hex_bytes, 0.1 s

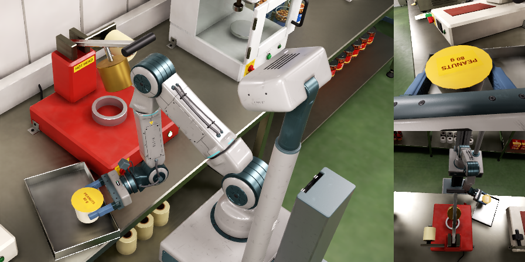R -179 1412 1088, -86 24 -46, -47 1 88, 83. Camera 1500, 7 70 71, 99 -10 0

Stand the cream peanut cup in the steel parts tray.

7B680081580080080044E
